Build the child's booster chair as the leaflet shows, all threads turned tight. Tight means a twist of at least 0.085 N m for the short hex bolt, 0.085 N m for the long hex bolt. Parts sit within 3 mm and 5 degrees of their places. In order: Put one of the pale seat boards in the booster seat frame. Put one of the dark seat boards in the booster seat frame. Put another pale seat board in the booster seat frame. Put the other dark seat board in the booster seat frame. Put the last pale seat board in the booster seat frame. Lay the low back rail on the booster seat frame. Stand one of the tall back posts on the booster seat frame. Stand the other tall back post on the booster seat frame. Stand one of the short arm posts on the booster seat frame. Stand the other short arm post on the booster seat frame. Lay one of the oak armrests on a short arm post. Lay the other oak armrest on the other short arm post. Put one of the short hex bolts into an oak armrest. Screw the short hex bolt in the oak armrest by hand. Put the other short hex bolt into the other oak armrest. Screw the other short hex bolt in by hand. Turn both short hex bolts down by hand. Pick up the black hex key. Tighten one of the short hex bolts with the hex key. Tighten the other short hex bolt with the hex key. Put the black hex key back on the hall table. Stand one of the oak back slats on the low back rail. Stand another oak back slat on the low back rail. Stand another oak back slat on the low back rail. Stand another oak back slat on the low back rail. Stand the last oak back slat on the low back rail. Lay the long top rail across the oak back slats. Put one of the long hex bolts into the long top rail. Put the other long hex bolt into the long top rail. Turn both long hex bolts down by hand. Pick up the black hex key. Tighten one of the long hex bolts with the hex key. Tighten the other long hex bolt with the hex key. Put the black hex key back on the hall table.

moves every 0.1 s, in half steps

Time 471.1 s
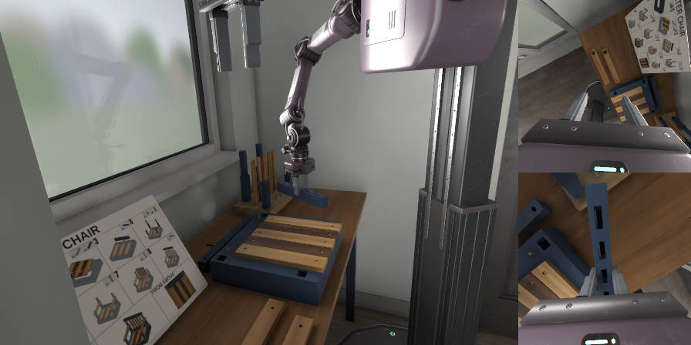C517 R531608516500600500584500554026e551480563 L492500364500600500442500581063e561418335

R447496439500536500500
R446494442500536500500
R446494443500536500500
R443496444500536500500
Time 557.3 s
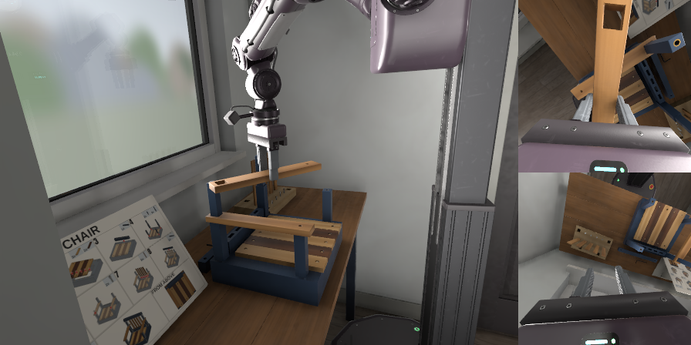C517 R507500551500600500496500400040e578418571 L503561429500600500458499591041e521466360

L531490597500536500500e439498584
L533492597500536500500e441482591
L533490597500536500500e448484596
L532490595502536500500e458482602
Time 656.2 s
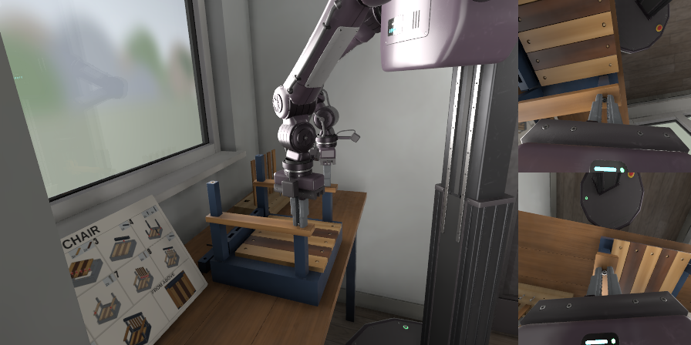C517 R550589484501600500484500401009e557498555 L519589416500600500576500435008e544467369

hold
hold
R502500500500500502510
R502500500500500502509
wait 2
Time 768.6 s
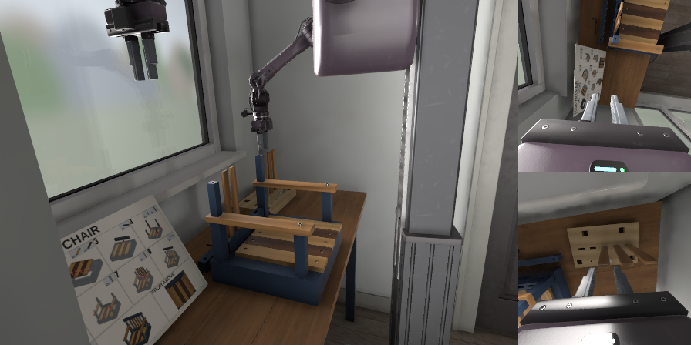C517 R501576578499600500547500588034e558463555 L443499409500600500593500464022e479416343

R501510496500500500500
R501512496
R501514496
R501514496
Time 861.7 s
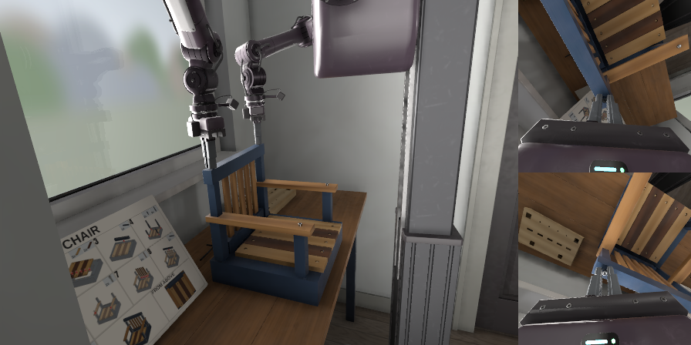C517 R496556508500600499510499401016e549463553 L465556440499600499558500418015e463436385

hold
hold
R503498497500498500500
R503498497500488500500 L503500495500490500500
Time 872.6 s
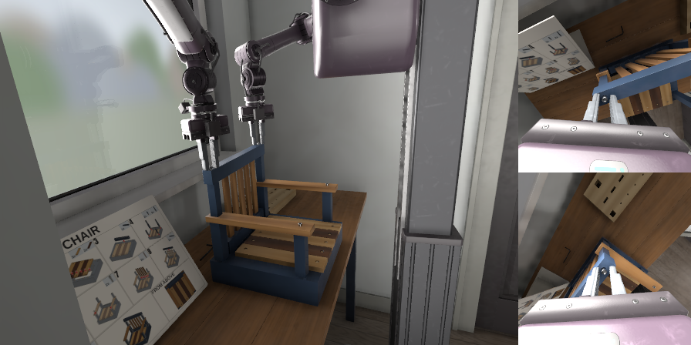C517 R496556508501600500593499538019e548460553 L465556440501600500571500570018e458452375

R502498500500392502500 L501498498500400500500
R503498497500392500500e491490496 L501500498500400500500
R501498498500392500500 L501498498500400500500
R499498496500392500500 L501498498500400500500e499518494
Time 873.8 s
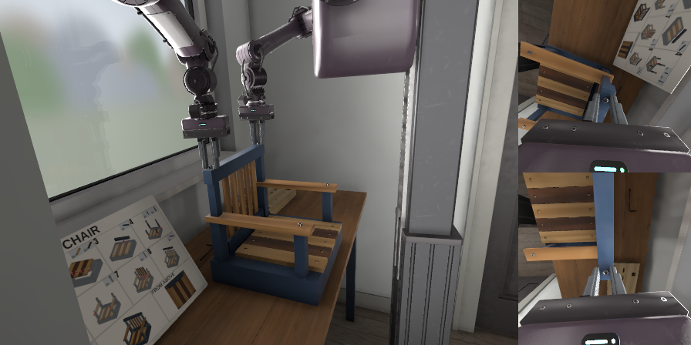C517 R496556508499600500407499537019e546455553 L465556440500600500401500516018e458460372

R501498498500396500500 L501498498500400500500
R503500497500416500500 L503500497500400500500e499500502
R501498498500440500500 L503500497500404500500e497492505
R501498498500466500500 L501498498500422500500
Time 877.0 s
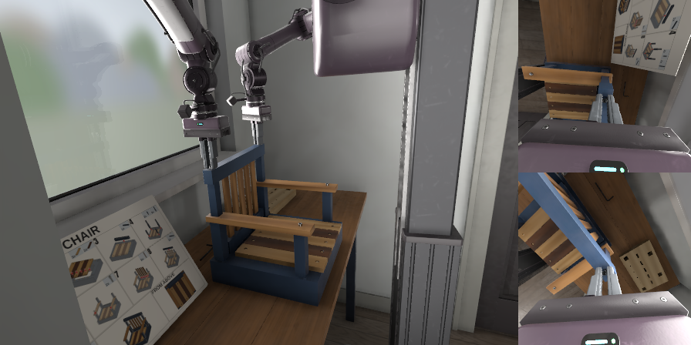C517 R496556508500600500452500588009e547457553 L465556440500600500414500551009e458451376

R503498497502602500500 L503500497502602500500e505470513
R503498497500602500500 L503500495500602500500
R501498498500602500500e498502499 L501500498500602500500
R501498498500600500500 L501500498500600500500
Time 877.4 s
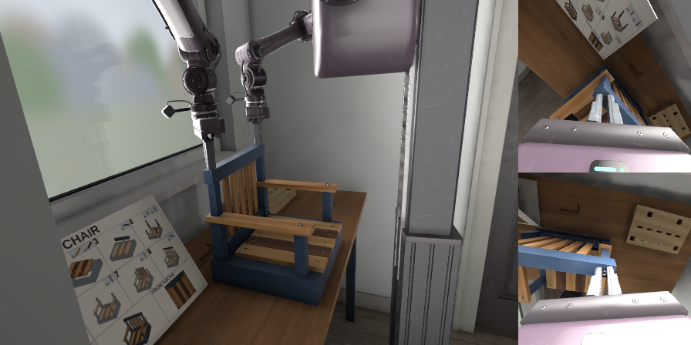C517 R496556508500600500519500598009e547458553 L465556440500600500465500594009e459445378

R501498498500600500500 L501500496500600500500
R503498497500602500500 L503500497500602500500e507474521
R501498498500602500500 L503500497500602500500
R501498498502602500500 L503500497500602500500
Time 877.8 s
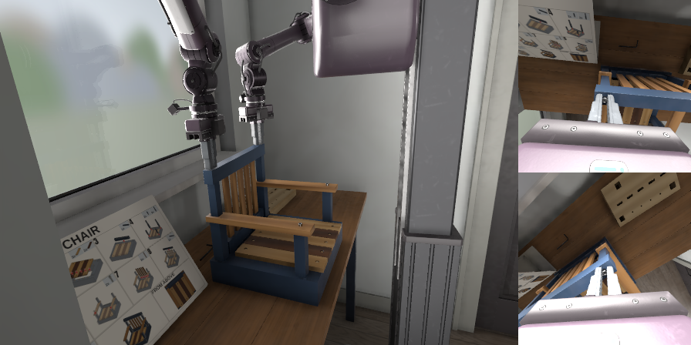C517 R496556508500600500582500557009e548460553 L465556440500600499541500591009e461439382

R501498498501602498500 L503498495502602500500e506488509
R501498496500600500500e496500501 L503498495502602500500
R503498495500600500500 L501498498500602500500e499504502
R503498497500602500500 L501498498500602500500e496512499
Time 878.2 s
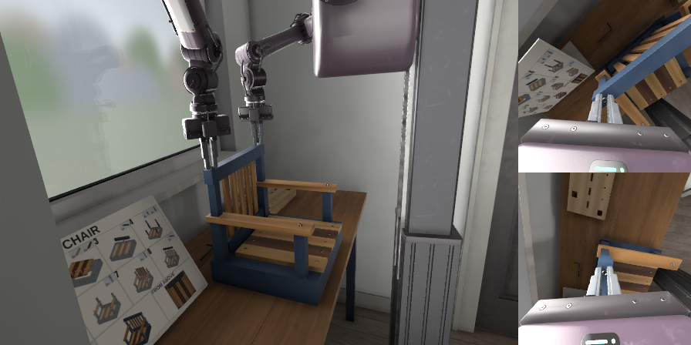C517 R496556508500600500597500474009e548461553 L465556440500600500596500526009e462437384

R503498497500602498500 L501498498500600500500e498506500
R503498497500602498500 L501498498500600500500e498506500
R503498497500602500500 L501498498500602500500
R501498498500602500500 L501498498500602500500e501500504
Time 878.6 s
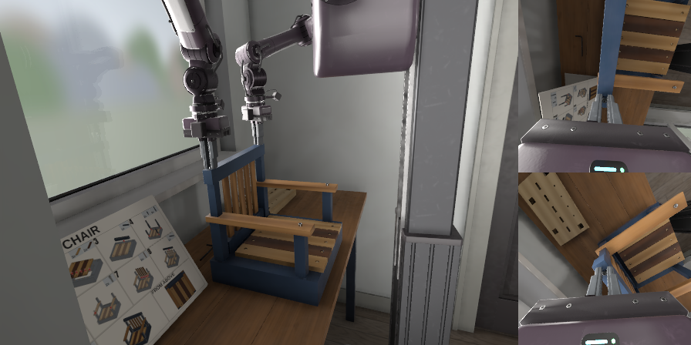C517 R496556508500600500550500414009e549462553 L465556440499600500587500451009e462437384

R501498498500590498500 L503498497500590500500
R501498496500570498500 L501498496500568498500e500500502
R501498496500544500500 L501498496500544498500
R501498498500518500500 L501498496500518500500e498506499
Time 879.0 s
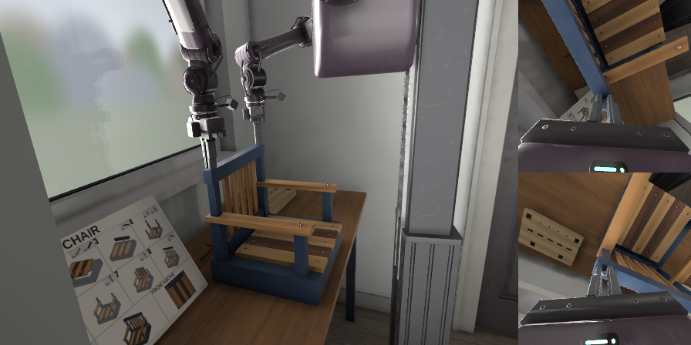C517 R496556508500600500509500400009e549463553 L465556440500600500559500419009e462436384

L501498498500504500500
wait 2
R503498497500500500510 L503498497500500500510
L503498497500500500509
hold
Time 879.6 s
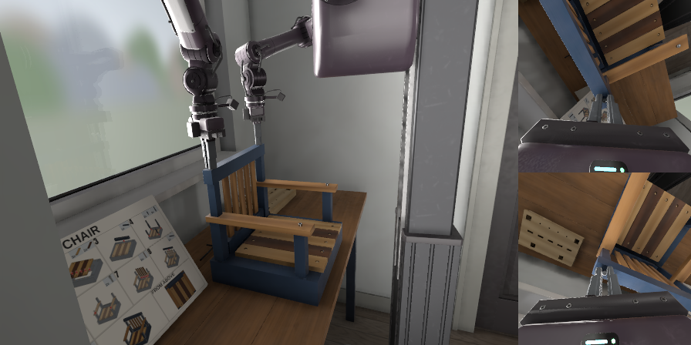C517 R496556509500600500507500400009e549463553 L465556440500600500557500418009e462437384

hold
hold
R501498498
R501498498500494500500 L501500498500494500500
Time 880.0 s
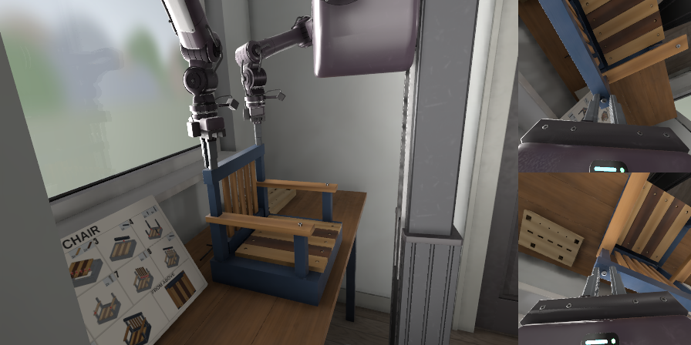C517 R496556508500600500507500400019e549463553 L465556440500600500557500418018e462437384

R501498498500484500500 L501500498500484500500
R501498498500470500500 L501498496500470500500
R501498498500456500500 L501498498500456500500
R501498496500436500500 L501500498500436502500
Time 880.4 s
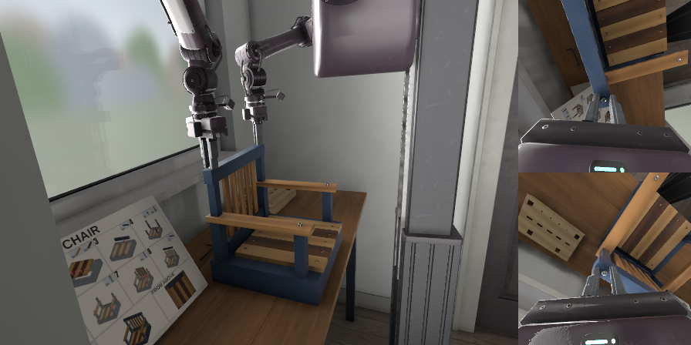C517 R496556508500600500524499403019e549463553 L465556440500600499570499429018e461439383

R501498498500414500500e491492498 L501500498500412502500
R501498498500398500500 L501498496500398500500
R501498498500392502500 L501498498500392500500
R501500498500392502500e491492496 L501500498500392500500
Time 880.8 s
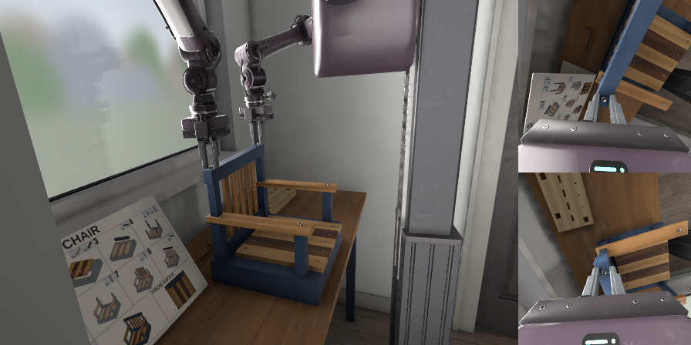C517 R496556508500600500586499449019e549462553 L465556440500600499600500500018e459445379

R501498498500392500500 L501500498500392500500
R501498498500392500500 L501498498500392502500e495524489
R501500498500394500500 L503498497500392502500
R501498498500394500500 L503500497500392500500
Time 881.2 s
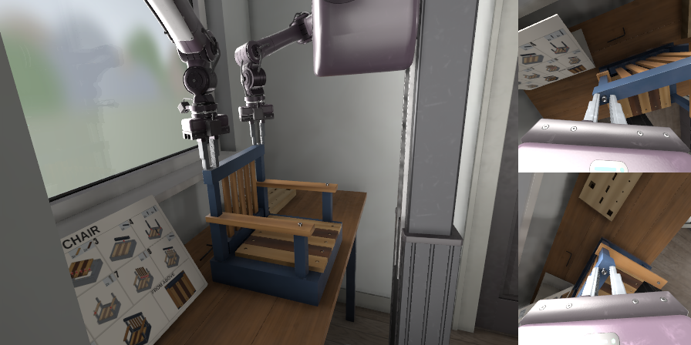C517 R496556509501600500596499528019e548460553 L465556440500600500568500574018e458452375

R501498498500392500500 L501500498500392500500
R501498498500392502500 L501498498500392500500e498524492
R501498498500392502500 L501498498500392500500
R503498497500392500500e493488498 L501500498500394500500
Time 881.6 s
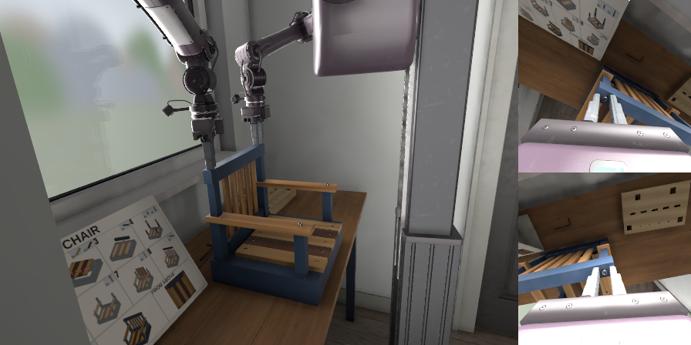C517 R496556509500600500544500590019e548459553 L465556440501600500491500600018e458458373

R501498498500392500500 L501500498500392500500e499520496
R501498498500392500500 L501498496500392500500e500498500
R501498496500392500500 L501498498500392500500
R501498498500392500500 L501498498500392500500e499498502
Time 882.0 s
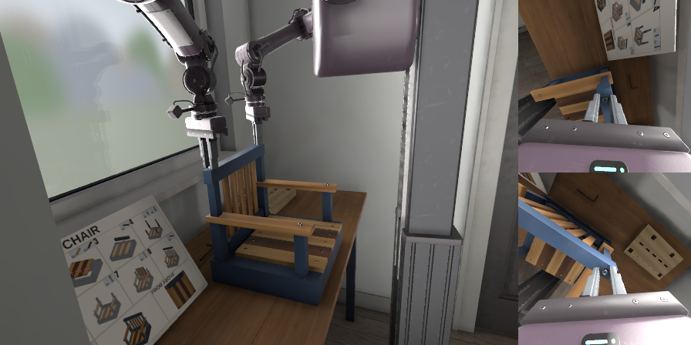C517 R496556508500600500464500593019e547457553 L465556440500600500421500561018e458460372

R501498498500394500500 L503500497500392500500e497498505
R501498498500394502500 L501498498500392500500e499502502
R503498497500392500500 L501498498500392500500e499498502
R501498498500392500500 L501498498500392500500e499504504
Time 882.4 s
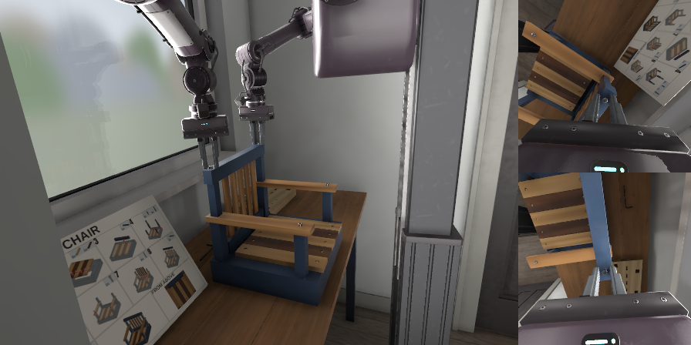C517 R496556508500600500407500537019e546455553 L465556440500600500401500483018e458459372

R501500498500392500500 L501500498500392500500e499496504
R501498498500404500500 L501500498500404500500
R503498497500426500500 L503498497500426500500
R503498497500454500500 L503498497500454500500e500508500
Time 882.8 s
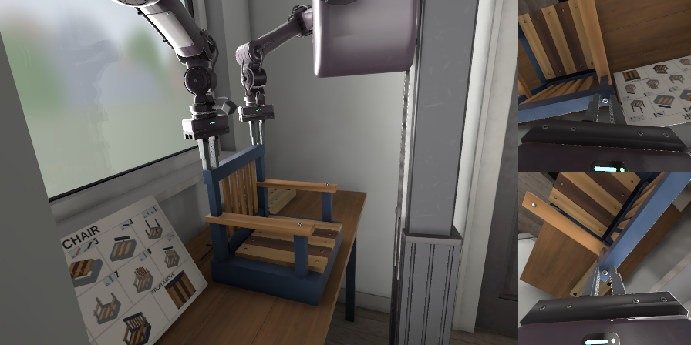C517 R496556509500600500405500468019e546454552 L465556440500600500436500423018e458461372

R501498496500480500500 L501500496500480500500
hold
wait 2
R501498498500500500481 L501498498500500500482
hold
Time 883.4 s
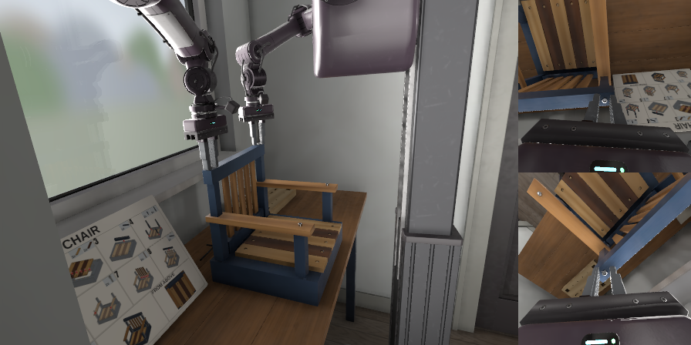C517 R496556508500600500409500460019e546454552 L465556440500600500443500418018e458461372

hold
hold
hold
hold
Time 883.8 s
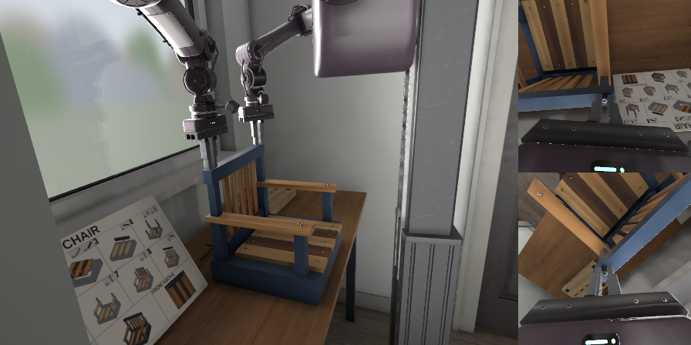C517 R496556508500600499409500459009e546454552 L465556440500600500443500418009e458461372

hold
hold
R501498498500512502500 L503498497500512500500
R501498498500534502500 L503498497500534500500
R501498498500558500500 L503498497500558500500
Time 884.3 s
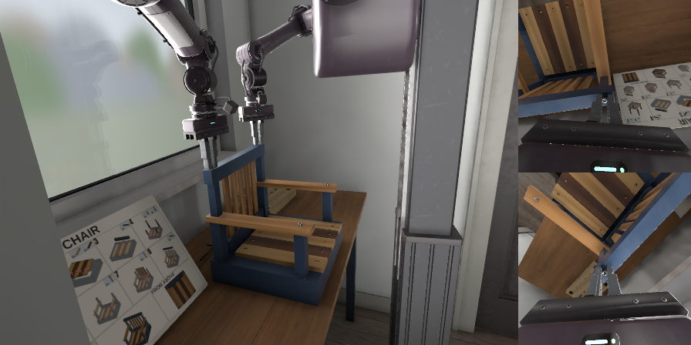C517 R496556508499600499406499466009e546454553 L465556440500600500437500422009e458460372

R501498498500582500500e493502498 L501498498502582500500e501480506
R503498497502596500500 L501498498502596500500
R503498497502600500500 L501498498500602500500
R503498497500602500500 L501498498500602500500e502474514
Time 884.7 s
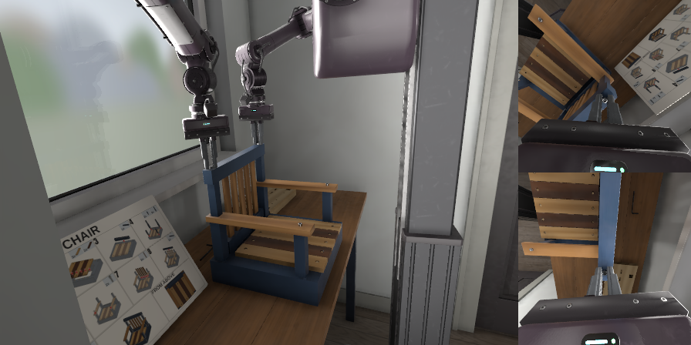C517 R496556508500600500404500529009e546456553 L465556440500600500403500475009e458456374

R502498500500602500500 L503498497500602500500
R502498500500602500500 L503498497500600500500
R503498497500602500500 L503498497500600500500e503472514
R503498497500602500500e491502496 L501498498502602500500
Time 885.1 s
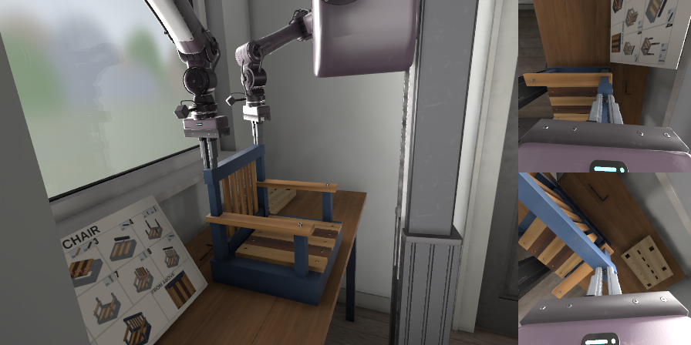C517 R496556509500600500453500588009e547458553 L465556440500600500413500550009e459450376

R501498498500600500500 L501498498502602500500
R501498498500600500500 L501498498500602500500
R501498498500602500500 L503498497500602500500e507472519
R503498497500602500500 L503498497500600500500
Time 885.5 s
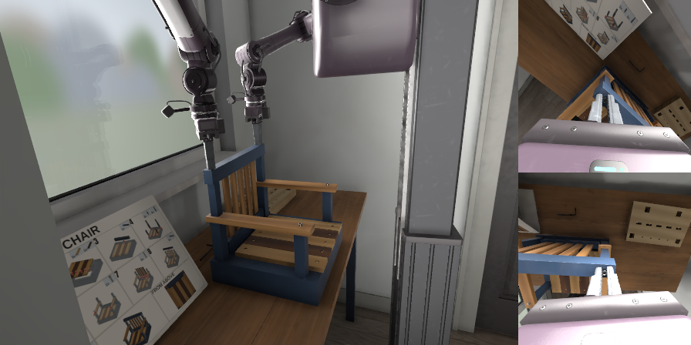C517 R496556509500600500528500596009e548459553 L465556440500600500474500597009e460444379

R503498497500602500500 L503498497500602500500
R503498495500602500500e493502498 L501498496502602500500e511470520
R501498498502602500500 L501498496502602500500e508480516
R501498498502600500500 L501498496500602500500e502496508
